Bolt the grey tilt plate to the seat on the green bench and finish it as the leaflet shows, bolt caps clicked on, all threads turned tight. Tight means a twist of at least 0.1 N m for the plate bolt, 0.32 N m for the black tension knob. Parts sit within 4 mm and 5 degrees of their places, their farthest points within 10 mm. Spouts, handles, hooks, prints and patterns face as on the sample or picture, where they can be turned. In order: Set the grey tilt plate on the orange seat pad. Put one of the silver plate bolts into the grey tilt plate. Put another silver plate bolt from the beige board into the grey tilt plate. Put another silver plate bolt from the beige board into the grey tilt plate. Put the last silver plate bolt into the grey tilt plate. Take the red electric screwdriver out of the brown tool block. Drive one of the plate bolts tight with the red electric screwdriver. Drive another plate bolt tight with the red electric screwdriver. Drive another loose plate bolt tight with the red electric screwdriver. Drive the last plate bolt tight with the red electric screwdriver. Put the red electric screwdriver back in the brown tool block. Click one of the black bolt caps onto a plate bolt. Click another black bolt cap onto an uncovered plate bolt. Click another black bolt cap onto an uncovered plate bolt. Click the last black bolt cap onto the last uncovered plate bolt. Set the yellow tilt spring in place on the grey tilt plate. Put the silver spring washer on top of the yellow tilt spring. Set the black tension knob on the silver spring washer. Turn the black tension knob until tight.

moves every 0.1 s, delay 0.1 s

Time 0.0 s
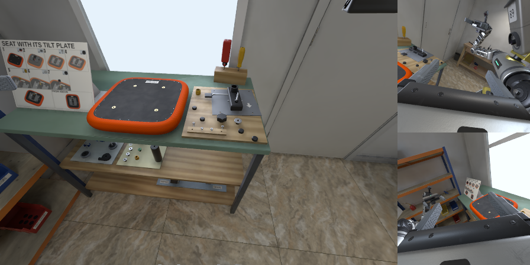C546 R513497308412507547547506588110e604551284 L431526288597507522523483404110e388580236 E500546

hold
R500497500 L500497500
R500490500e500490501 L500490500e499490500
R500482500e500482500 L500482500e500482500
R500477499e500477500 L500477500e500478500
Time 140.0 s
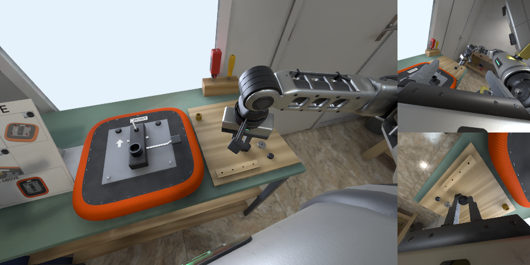C550 R523593319506598519402503518021e589548314 L415525261583507556556483419110e394580196 E479550

R448494494499483503500e455501524
R448494493500482503500e455492522
R448495494500482502500e454494518
R448497493500483502500
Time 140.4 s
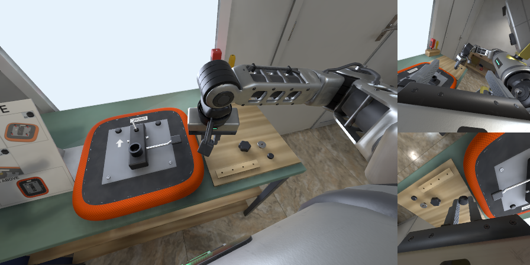C550 R503590316499598519400500495021e573548321 L415525261583507556556483419110e394580196 E479550

R449498491501483502500
R449498491501483503500
R448499490501483503500
R449502489502483502500
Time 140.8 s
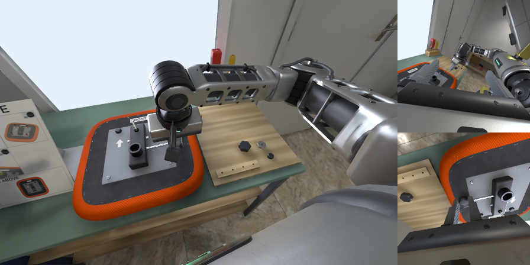C550 R481589313491598518405497469021e553548325 L415525261583507556556483419110e395580196 E479550

R449503489503483502500
R449504488503483503500e460496495
R450506487503482503500
R451509487503483502500
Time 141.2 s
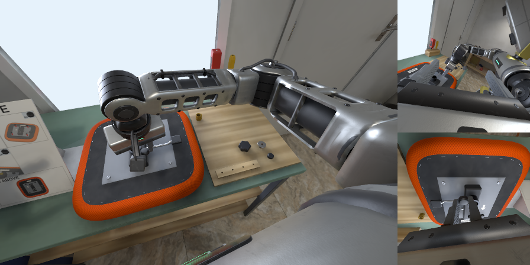C550 R455591307483597518418496443021e529547323 L415525261583507556556483419110e394580196 E479550

R451512487503483502500
R455517488503483503500e469511483
R461522490504483503500e476512484
R472524492504485503500e484509488
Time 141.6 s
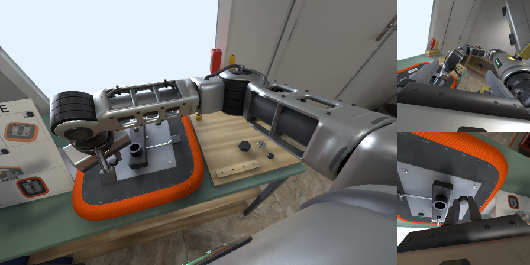C550 R437596301477596518433498425021e517549317 L415525261583507555556483419110e394580196 E479550

R484522496503488502500
R493517499502492501500
R498510500501496501500
hold
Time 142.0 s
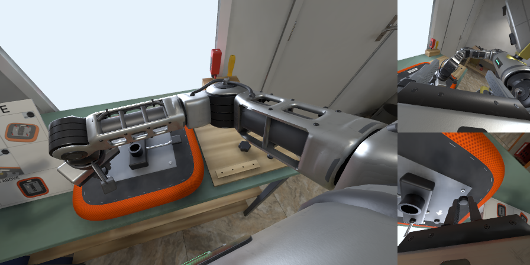C550 R428605299471594517448500414021e512553313 L415526261583507555556483419110e395580196 E479550

R501501500
hold
hold
R500509499
R500516499
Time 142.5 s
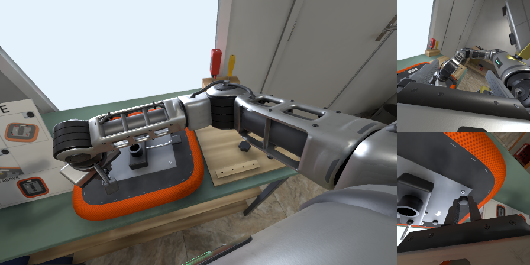C550 R428606299470594517449500414021e513553313 L415526261583507555556483419110e395580196 E479550

R500515500
R500510500
R500506500
R500504500
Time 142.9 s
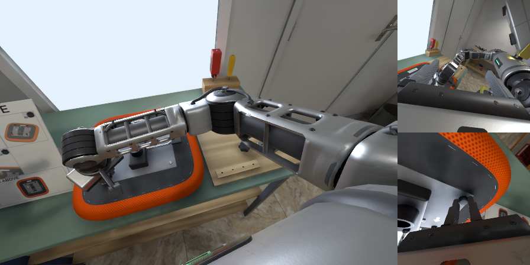C550 R428612299470594517449500414021e513556312 L415525261583507555556483419110e395580196 E479550

hold
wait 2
R501507500
R501512500
R501516500
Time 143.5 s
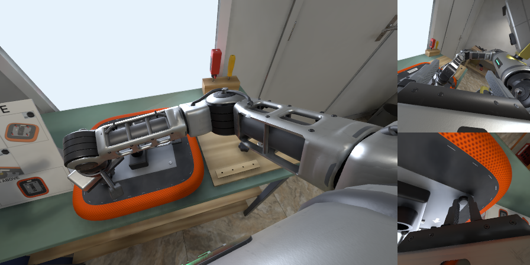C550 R428613299470594517449500414021e513557312 L415525261583507555556483419110e394580196 E479550

R501519500
R502519500
hold
hold
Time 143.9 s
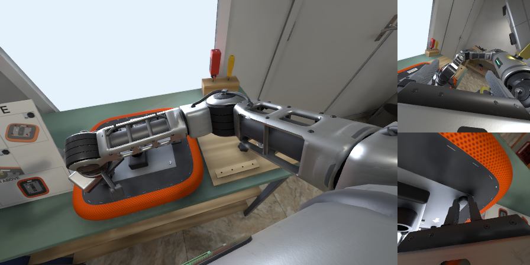C550 R427613299468593519449500414021e513558312 L415526261583507556556483419110e394580197 E479550

hold
R502510500
R502502500
R502499499
hold
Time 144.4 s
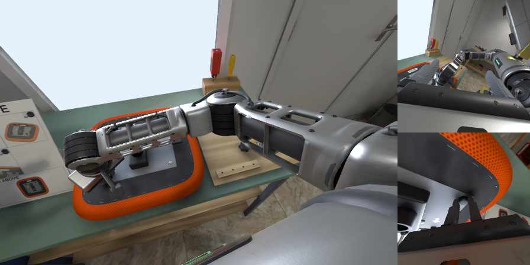C550 R428613299470594518449500414021e514557312 L415526261583507555556482419110e395580196 E479550

R502498499
hold
hold
R502498499500500499521
hold
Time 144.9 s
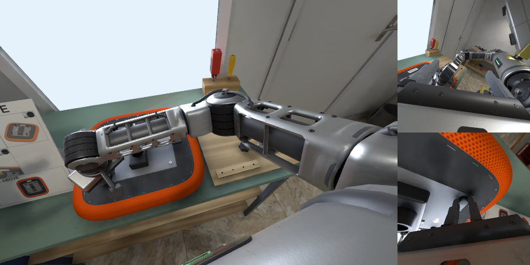C550 R428613299470594517449500414022e514557312 L415525261583507555556482419110e395580196 E479550

hold
R500500501
R500496501
R500489500
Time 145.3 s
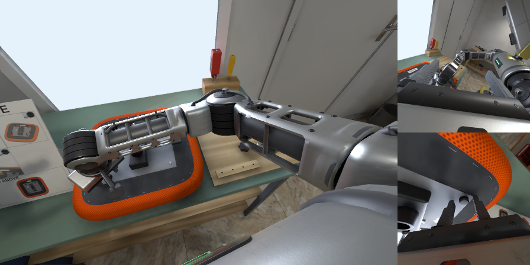C550 R429612299470594517449500414042e513557312 L415525261583507555556483419110e395580196 E479550

R503480501499502500500e501488506
R508473503499505500500
R519471507498508499500
R533472512497510499500
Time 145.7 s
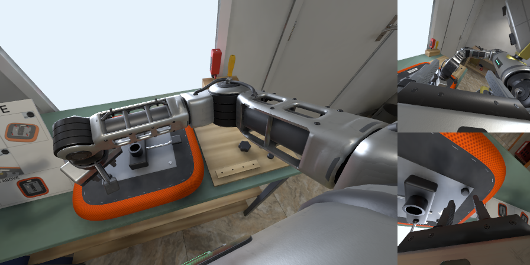C550 R431602300471594518445499416042e514553314 L415525261583507555556483419110e395580196 E479550

R544475516498512499500
R549482517498513498500
R551488517497513498500e542495514
R552492517497512498500
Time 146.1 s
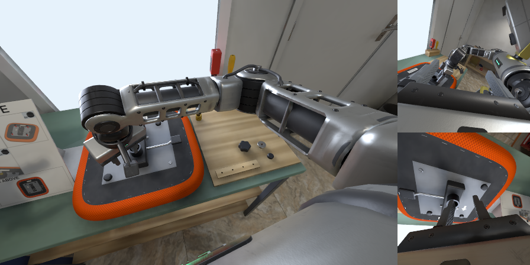C550 R450593306476595519431497428042e528550321 L415525261583507555556483419110e395580196 E479550

R553494517498512498500
R554497516498513498500
R554500514498513499500
R554502513499512499500
